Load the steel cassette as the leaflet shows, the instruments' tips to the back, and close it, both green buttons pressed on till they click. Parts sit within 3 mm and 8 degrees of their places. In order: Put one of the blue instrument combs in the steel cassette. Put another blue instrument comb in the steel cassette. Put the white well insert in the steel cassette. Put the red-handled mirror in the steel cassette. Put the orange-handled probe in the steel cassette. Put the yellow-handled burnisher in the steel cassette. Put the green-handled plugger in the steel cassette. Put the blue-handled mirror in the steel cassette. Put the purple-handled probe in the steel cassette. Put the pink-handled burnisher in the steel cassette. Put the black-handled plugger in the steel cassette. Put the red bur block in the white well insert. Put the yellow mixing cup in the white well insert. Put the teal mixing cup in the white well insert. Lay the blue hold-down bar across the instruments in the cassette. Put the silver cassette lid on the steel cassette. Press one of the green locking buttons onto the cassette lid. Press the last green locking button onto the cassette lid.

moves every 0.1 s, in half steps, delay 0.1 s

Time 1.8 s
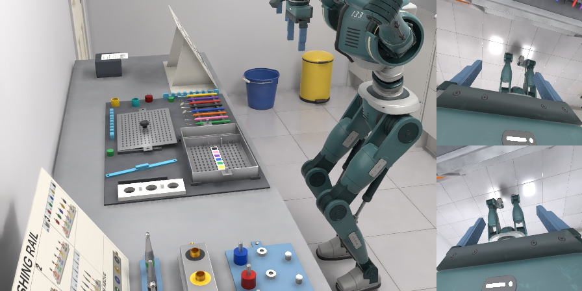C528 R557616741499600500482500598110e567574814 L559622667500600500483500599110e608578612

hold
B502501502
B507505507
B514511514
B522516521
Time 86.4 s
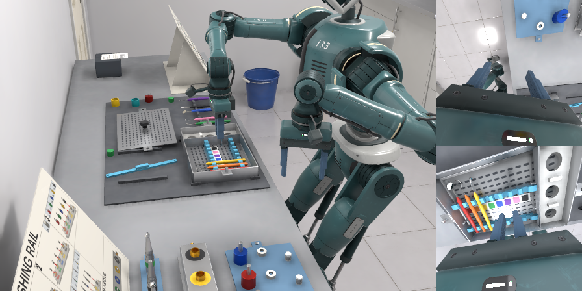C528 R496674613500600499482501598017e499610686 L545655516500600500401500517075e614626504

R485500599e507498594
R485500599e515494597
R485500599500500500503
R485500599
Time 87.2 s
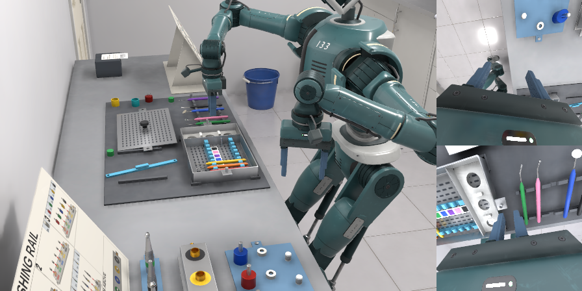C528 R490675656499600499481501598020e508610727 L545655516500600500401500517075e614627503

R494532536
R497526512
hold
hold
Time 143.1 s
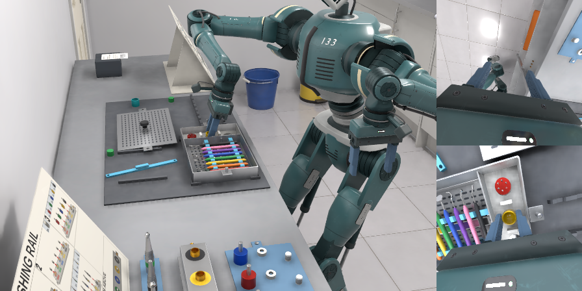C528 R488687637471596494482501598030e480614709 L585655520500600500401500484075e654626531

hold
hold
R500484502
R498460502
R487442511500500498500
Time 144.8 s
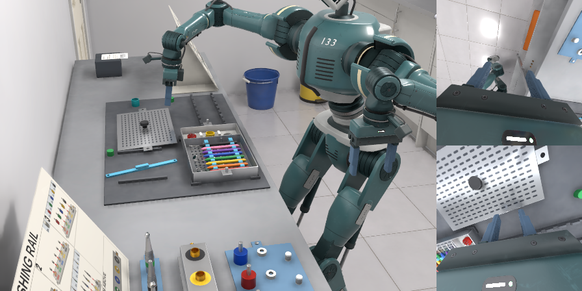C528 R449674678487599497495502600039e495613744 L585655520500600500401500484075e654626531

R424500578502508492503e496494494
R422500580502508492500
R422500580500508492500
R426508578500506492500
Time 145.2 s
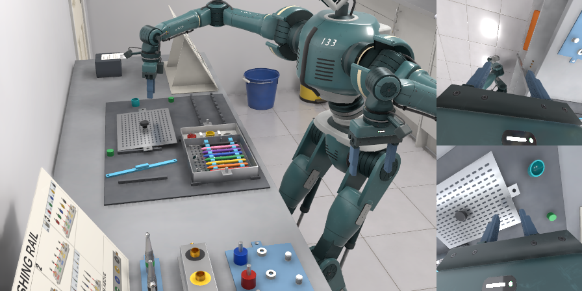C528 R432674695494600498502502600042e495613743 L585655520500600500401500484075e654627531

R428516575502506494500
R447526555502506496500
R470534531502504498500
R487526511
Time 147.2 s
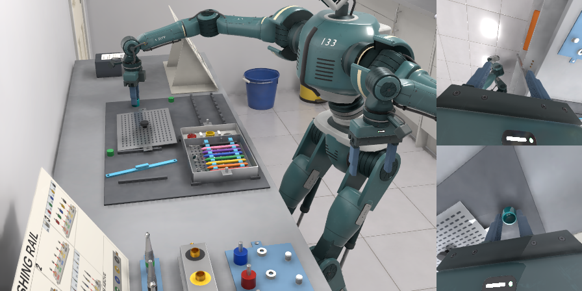C528 R416689712500600499508501600030e488619732 L585655520500600500401500484075e654627531

hold
R502484500
R502460498500498500496
R517440485
R540430468500496500500
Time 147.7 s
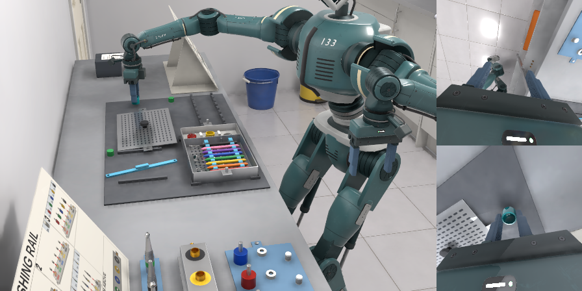C528 R416685712500600498507502600029e488618733 L585655520500600500401500484075e654627531

R561440451500494500500e528474541
R575462438500494500500e524480535
R584482430500494498500
R588494428500494498500
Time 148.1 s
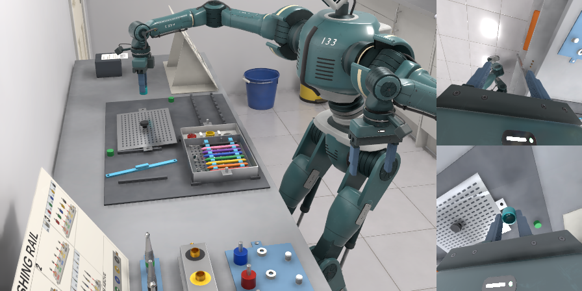C528 R428672702499600499504501600029e493613741 L585655520500600500401500484075e654626531

R588498428500492498500
R588500428500492498500
R588502428498492498500
R586502426498492498500
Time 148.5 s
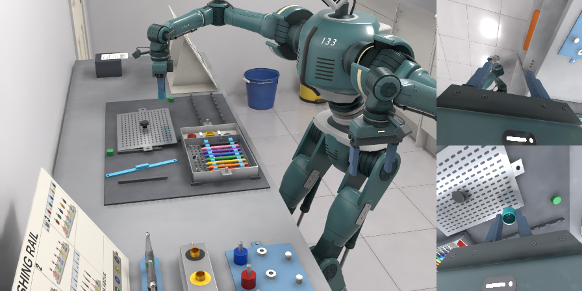C528 R447671686499600500498500600029e496613744 L585655520500600500401500484075e654626531

R586502426500492498500e489490485
R586502428500494498500e483488477
R588500428498494498500e480488469
R586500428498492498500
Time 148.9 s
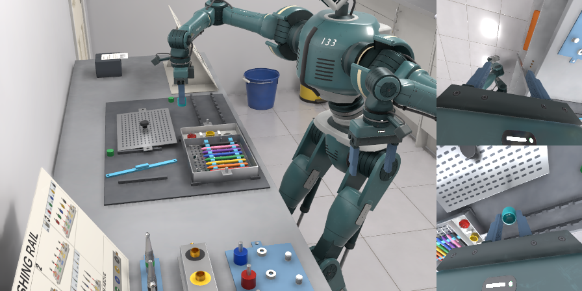C528 R466671671499600500493500600029e494611741 L585655520500600500401500484075e654626531

R586500428500492500500
R584500428500492500500
R586502428500492498500
R586504430500492498500e468486420
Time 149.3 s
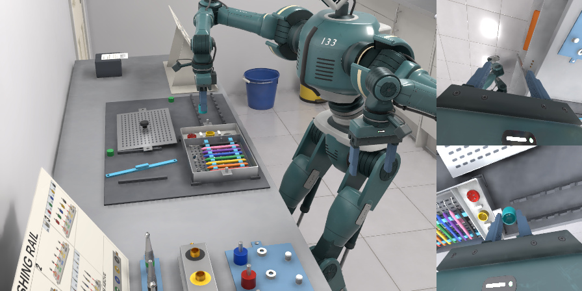C528 R485672655499600500487500599029e487609730 L585655520500600500401500484075e654626531

R575520438500494500500e472494422
R563542447498496500500e478510427
R540552466e487520445
R517548487498498500500
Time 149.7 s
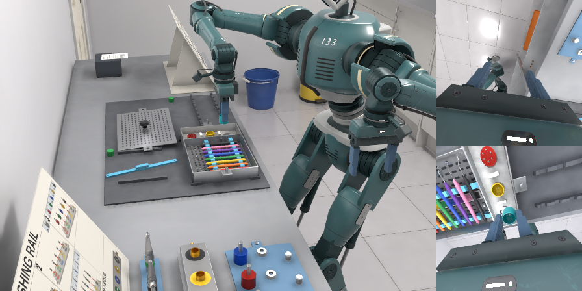C528 R501676642500600500482500598029e481608713 L585655520500600500401500484075e654626531

R502532498
hold
R498502500
hold
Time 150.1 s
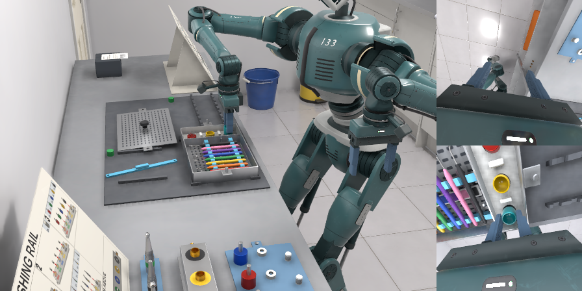C528 R504683640500600499482501598029e480612710 L585655520500600500401500484075e654627531

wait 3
R500502502
R500506502
R500510502
R500512500
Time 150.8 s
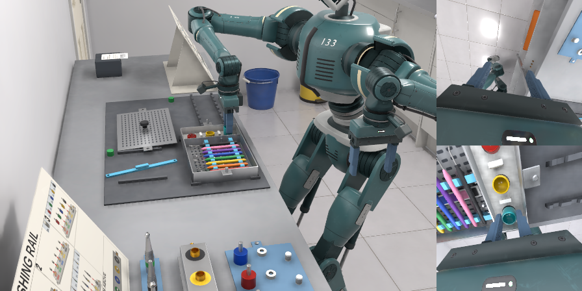C528 R503684640500600499482501598029e480612710 L585655520500600500401500484075e654627531

R500512500
R500512500
R500510500
R500508500
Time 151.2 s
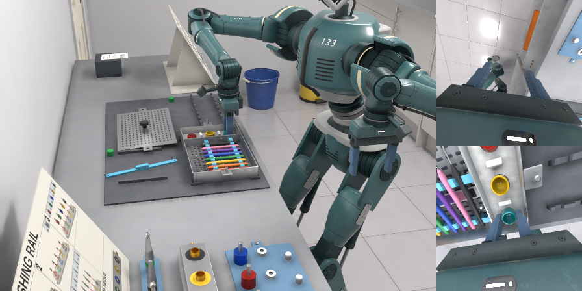C528 R503687640500600499482501598029e480613710 L585655520500600500401500484075e654627531

hold
hold
R500500500
hold
R500500500500500500510
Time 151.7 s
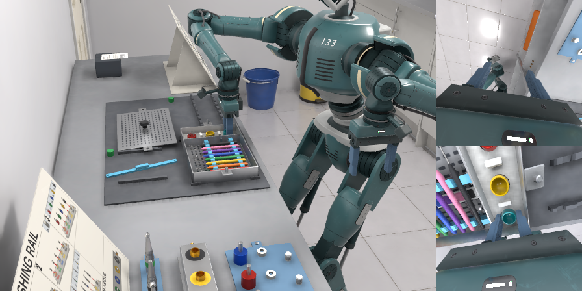C528 R503688640500600499482501598029e480614710 L585655520500600500401500484075e654627531

R500500500500500500507
hold
hold
R500490500
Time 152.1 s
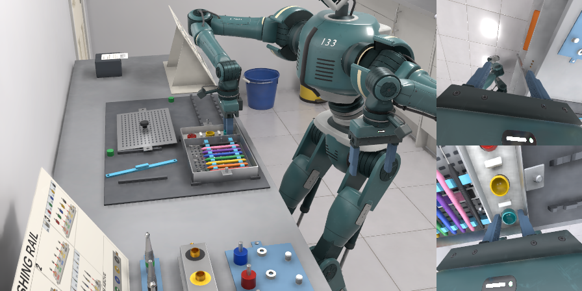C528 R503688640500600499482501598036e480614710 L585655520500600500401500484075e654627531

R500470500
R488456491500498500500
R463454472500496502500
R438462453500492506497
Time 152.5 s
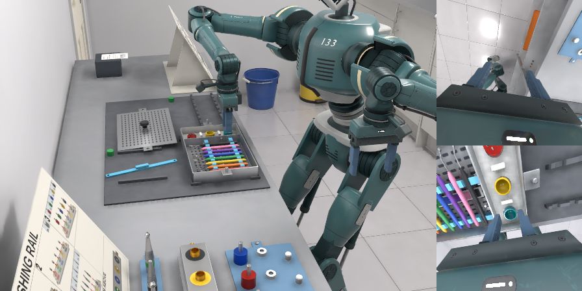C528 R501681639499600499481501598036e480611710 L585655520500600500401500484075e654627531

R423482440498490506500e496484458
R415496436498490508500e494496454
R411500433498490508500e495504450
R413502434498490508500e497508446
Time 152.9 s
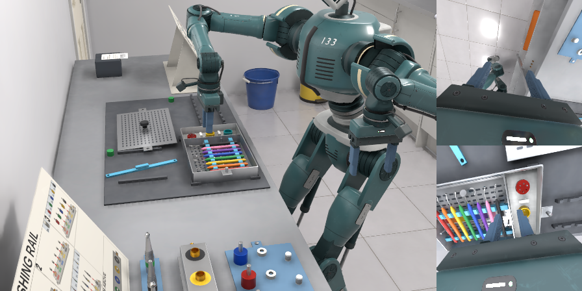C528 R485677626495600498474501596033e479609702 L585655520500600500401500484075e654626531

R413502434498490510500e501504446
R413502434496490510496
R413500434496490508500
R411500433498490508500
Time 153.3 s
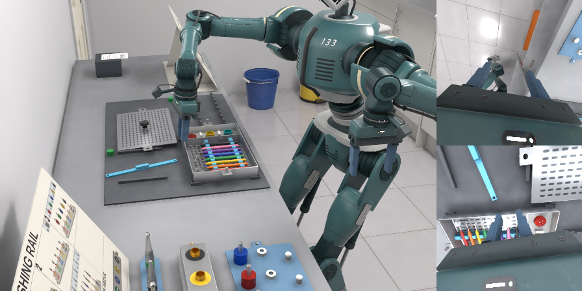C528 R466677611490599495467501594029e479610690 L585655520500600500401500484075e654627531

R411500431498490510500
R415504434498490510500
R419514438498492508500
R432522449498492508497
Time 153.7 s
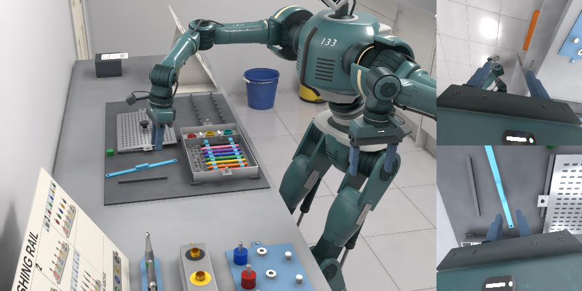C528 R447677597485599493460501592029e482614673 L585655520500600500401500484075e654626531

R458530468
R479530485498498504500
hold
hold
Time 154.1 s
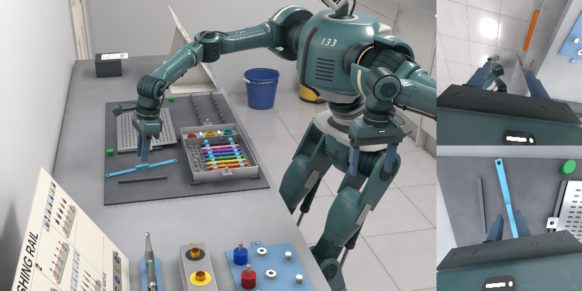C528 R440683591483598491457501590026e487620660 L585655520500600500401500484075e654626531

R500500500
hold
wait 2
R500516500
R500532500500500502500
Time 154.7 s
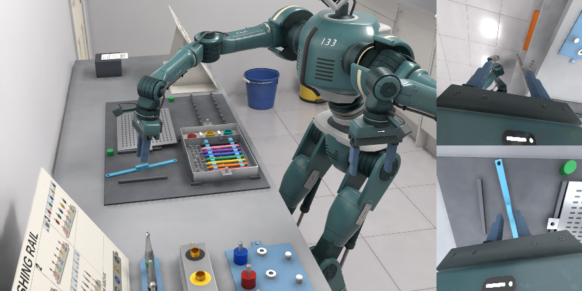C528 R439683591482598491457501590026e487620660 L585655520500600500401500484075e654627531

R500534500
R500526502
R500514500
hold
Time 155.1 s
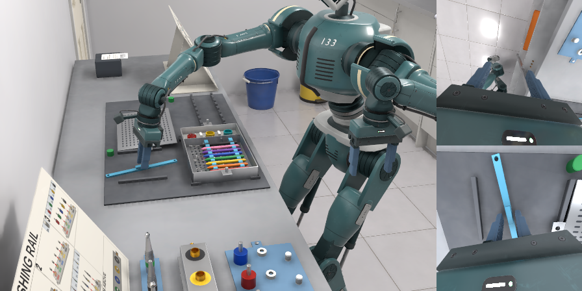C528 R439689591482598491457500590026e487624660 L585655520500600500401500484075e654627531

R500500500
R500500502502500500480
hold
hold
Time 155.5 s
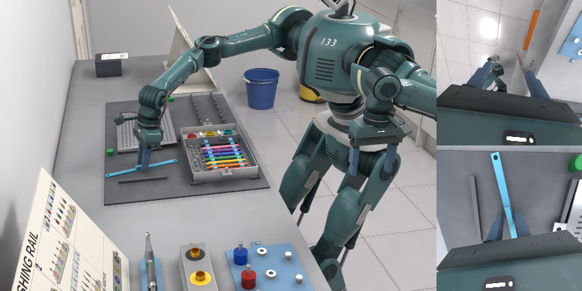C528 R439690591482598491457500590025e488624659 L585655520500600500401500484075e654627531

hold
hold
hold
R500496500
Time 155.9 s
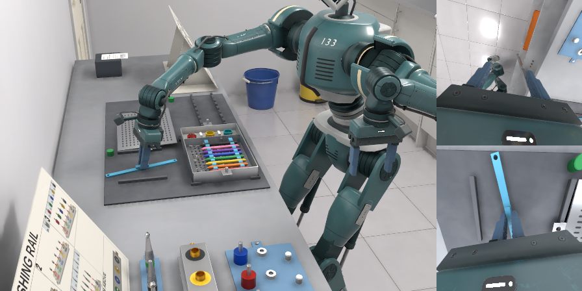C528 R439690591482598492457500590011e488624659 L585655520500600500401500484075e654626531

R500478500
R500456500
R508436500498506500500
R518430503500514500500
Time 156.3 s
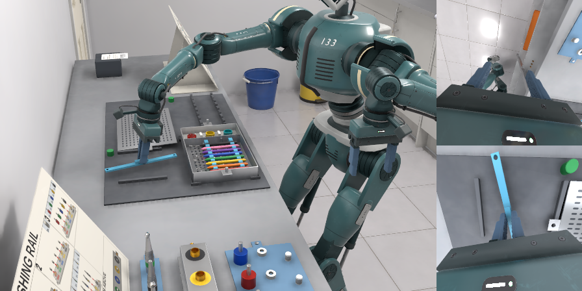C528 R440683591481598492458500591011e487621660 L585655520500600500401500484075e654627531

R530450505500526500500
R540482506500534500500
R542500508500538500500
R544502508500538498500
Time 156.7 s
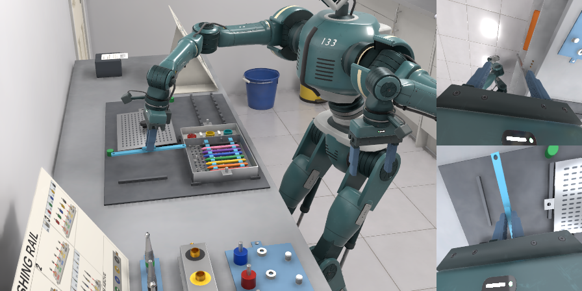C528 R447675592480598495477500597011e485614664 L585655520500600500401500484075e654627531

R546500510500538498500
R546500508500538500500
R546500508500538500500e500486502
R546500508500538500500e502482502
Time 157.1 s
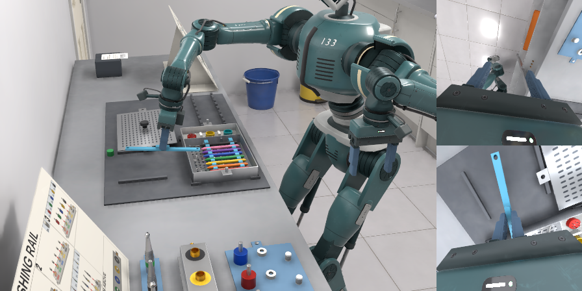C528 R456675594480598501506500600011e484612666 L585655520500600500401500484075e654626531

R546500508500538500500e502486500
R546500506500538498500
R546500506498538498500
R546500508500538500500
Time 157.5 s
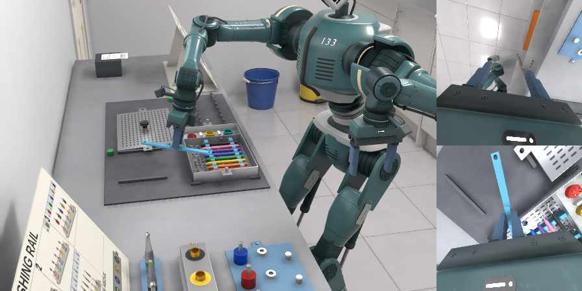C528 R467675596481598507534500594011e485609666 L585655520500600500401500484075e654626531

R546500510500538500500
R546500508500538500500
R546500508500538500500
R548500506500538500500
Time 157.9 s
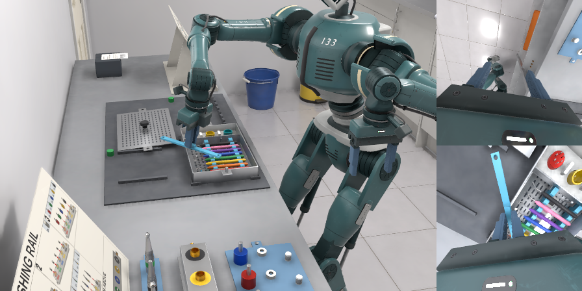C528 R476675598484598511559500581011e485608666 L585655520500600500401500484075e654626531

R546500506500538500500
R546500506498538500500
R546500506498538500500
R548500508500538498500
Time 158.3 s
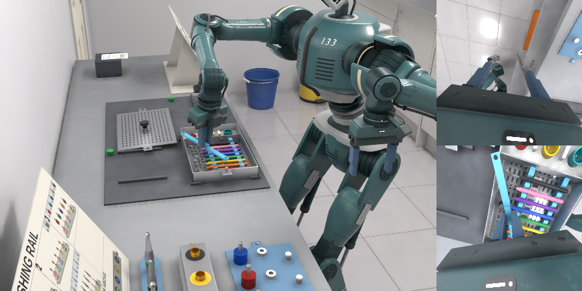C528 R487675599488598515580501561011e485608665 L585655520500600500401500484075e654626531

R548500508500538498500
R546500506500538500500
R546502506500536500500
R542504506500534500500
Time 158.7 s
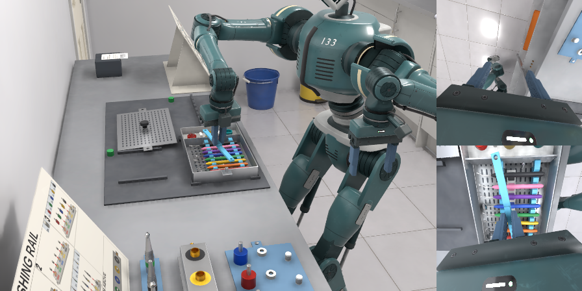C528 R497675601493598517594500535011e486607664 L585655520500600500401500484075e654626531

R532512506500526498500
R520518503500516498500
R510514501500508500500
hold
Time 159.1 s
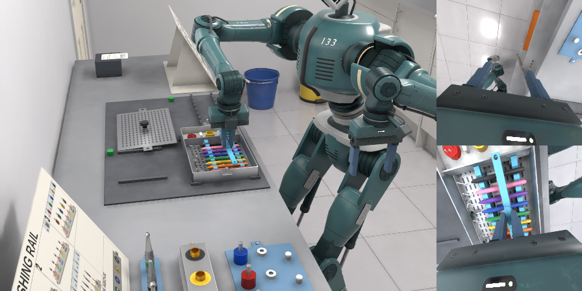C528 R503678602497598518598500519011e486609663 L585655520500600500401500484075e654626531

hold
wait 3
R498504500
R498508500
R498510500
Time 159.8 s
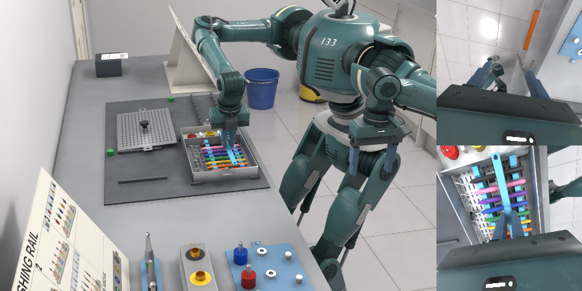C528 R503679602497598518598500519011e486609663 L585655520500600500401500484075e654626531

R500512500
R500512500
R500512500
R500510500
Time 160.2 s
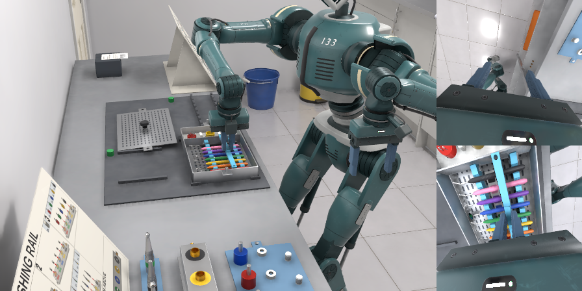C528 R503681602497598518598500519011e486610663 L585655520500600500401500484075e654626531

R500510500
R500510500
R500508502
hold
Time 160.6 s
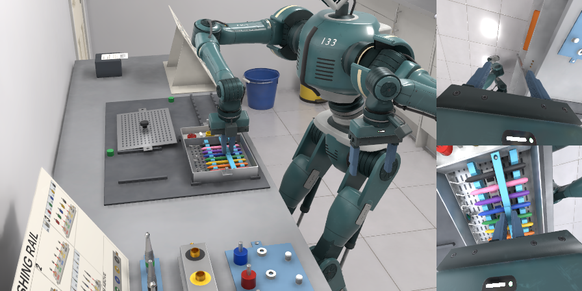C528 R503683602497598518598500519011e486612663 L585655520500600500401500484075e654626531

hold
R500502500500500500511
hold
hold
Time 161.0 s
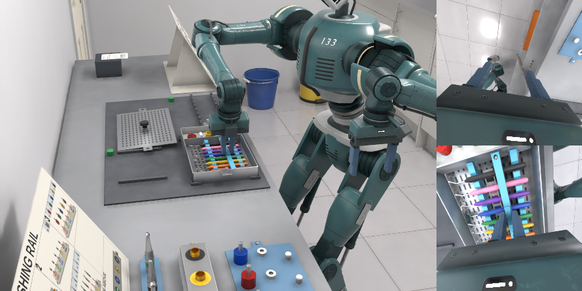C528 R503684602496598519598500519018e486612662 L585655520500600500401500484075e654626531

hold
R500490500
R498470502498498500500
R485458511498490500500
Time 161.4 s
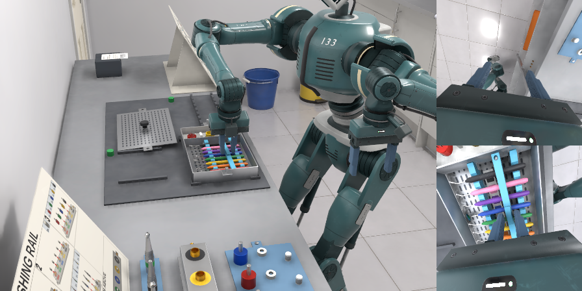C528 R503682602496598518598500519022e486611662 L585655520500600500401500484075e654626531

R465464528498478498503
R450478540496470494504
R444490545496466494500
R442498545496464496500
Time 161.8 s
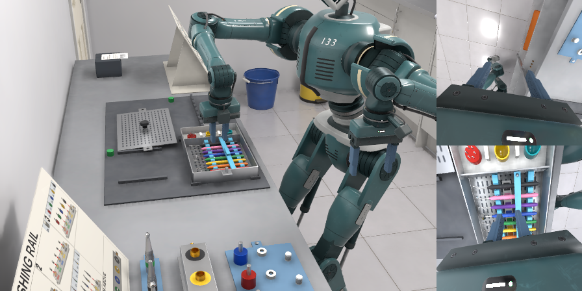C528 R495676608496599515593498536026e483608671 L585655520500600500401500484075e654626531

R442502545496462496500
R444502545496462496503
R442500545496464496500e493496558
R444500545498464494500
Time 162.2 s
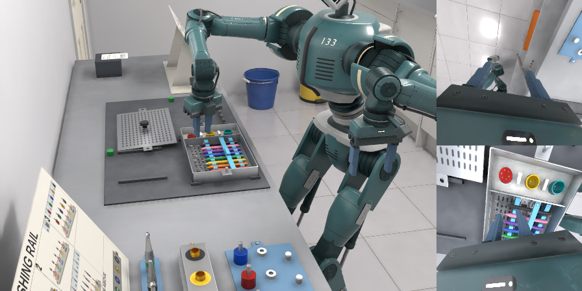C528 R482676618495599510579498561029e480608685 L585655520500600500401500484075e654626531

R444500545498464494500
R444500545496464496504
R444500545496464496500
R442500545496462496500
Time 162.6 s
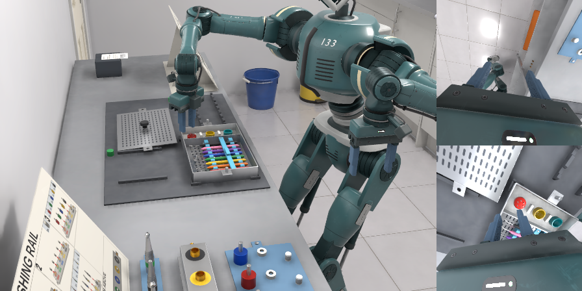C528 R469676628496600507560497580033e479609697 L585655520500600500401500484075e654627531

R442500545496464496500
R444500545496464496503
R444500545496464496500
R444500545496462496500
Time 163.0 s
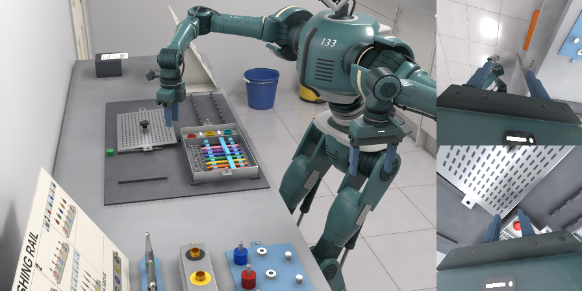C528 R457676638498600503536498593036e480611707 L585655520500600500401500484075e654627531

R444500545496462494500
R446500545496464494504
R444500545496464496500
R444500545496464496500e502498508
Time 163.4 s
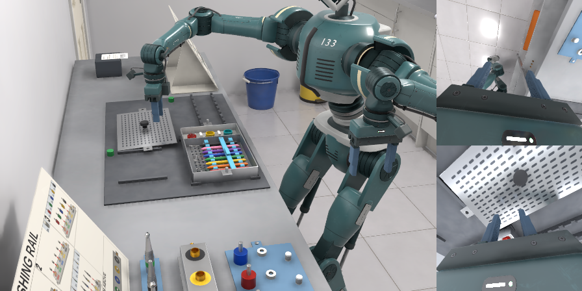C528 R444676648502600500509500600040e481613713 L585655520500600500401500484075e654627531

R446502545496464496500e502500506
R454508538496470498500
R469516526498480498500
R483516513500488500503
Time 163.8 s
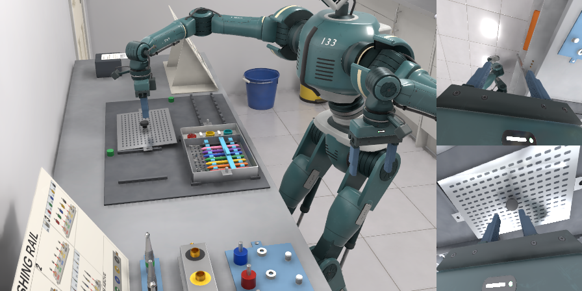C528 R433677657505600497485503599040e481614714 L585655520500600500401500484075e654626531

R494510504500494500500
hold
R500500500
hold
